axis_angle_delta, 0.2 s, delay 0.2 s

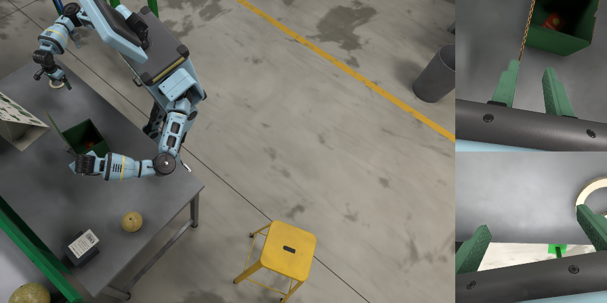R 408 -389 124, -7 2 -100, 40 -91 -5, 106. L 536 208 277, 0 -58 -82, -100 -5 3, 30. Base. Camera 527 1043 1647, -35 -31 -88, -78 62 9

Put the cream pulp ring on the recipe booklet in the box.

right position: -1.7 -9.7 -2.6; rotation: -0.29 0.37 -0.88 10.9
left position: 0.0 0.0 0.0
